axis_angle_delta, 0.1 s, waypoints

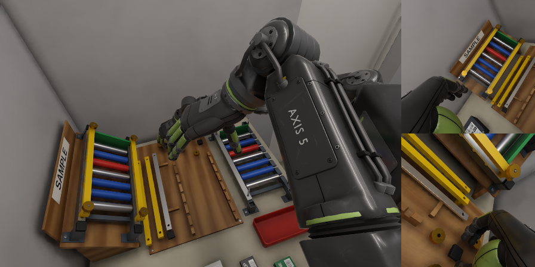R 683 -288 48, 5 -13 -99, 92 39 0, 32, tips 15 24 125, 24 70 126, 7 70 125, -10 40 66, -22 39 60. L 455 90 460, 0 0 -100, -100 0 0, 96, tips 15 12 123, 21 -106 124, 4 -106 125, -13 -107 122, -28 -104 102. Base. Camera 408 379 782, 14 -70 -70, -99 -13 -6

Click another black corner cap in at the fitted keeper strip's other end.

right position: 0.1 0.0 -1.9; gripper: 3.2; thumb: 0.0 -0.1 0.0; index: 0.0 0.0 0.0; middle: 0.0 0.0 0.0; ring: 0.0 0.0 -0.1; little: 0.0 0.1 -0.2
left position: 0.0 -0.1 0.0; rotation: -0.49 -0.87 0.01 0.1
base: 0.0 0.0 0.0
